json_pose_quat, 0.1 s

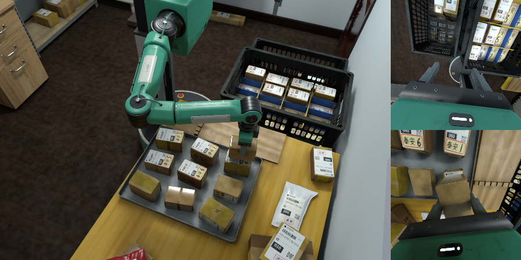R 529 -510 924, 0 1 -100, -22 97 1, 63. L 451 269 1052, -1 -2 -100, -2 -100 2, 82. Base. Camera 628 -1222 1916, -24 57 -79, 92 38 0
{"right": {"position": [0.529, -0.510, 0.924], "rotation": [0.000, 0.112, -0.994, -0.004], "gripper": 0.063}, "left": {"position": [0.451, 0.269, 1.052], "rotation": [0.010, 1.000, -0.008, -0.002], "gripper": 0.082}, "base": [0.000, 0.000, 0.000]}

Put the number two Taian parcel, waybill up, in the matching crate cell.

{"right": {"position": [0.530, -0.497, 0.967], "rotation": [-0.019, 0.108, -0.993, -0.053], "gripper": 0.060}, "left": {"position": [0.457, 0.248, 1.070], "rotation": [0.064, 0.997, -0.041, -0.017]}}
